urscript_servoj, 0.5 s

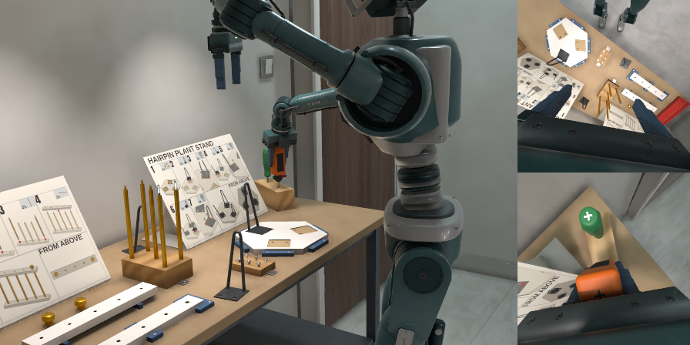R joints 47 70 -58 72 -115 67 -128, 480 -591 161, 20 -24 -95, -75 -66 1, 42. L joints 122 9 -96 75 -59 97 -113, 445 -11 499, 0 0 -100, 0 100 0, 110. Torso joints 502. Base. Camera -51 1467 647, 27 -93 -24, -96 -27 -4
servoj([0.8280, 1.2296, -1.0039, 1.2585, -2.0049, 1.1633, -2.2383]) # right
rq_move(158) # right
servoj([2.1256, 0.1495, -1.6670, 1.3122, -1.0373, 1.7003, -1.9695]) # left
rq_move(0) # left
set_torso([0.502])
set_base([0.000, 0.000, 0.0000])

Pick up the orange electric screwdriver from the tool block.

servoj([0.9220, 1.2893, -0.9600, 1.3466, -1.9823, 1.3166, -2.2481]) # right
rq_move(181) # right
servoj([2.1257, 0.1512, -1.6668, 1.3144, -1.0373, 1.6998, -1.9690]) # left
set_base([0.000, 0.000, 0.0002])
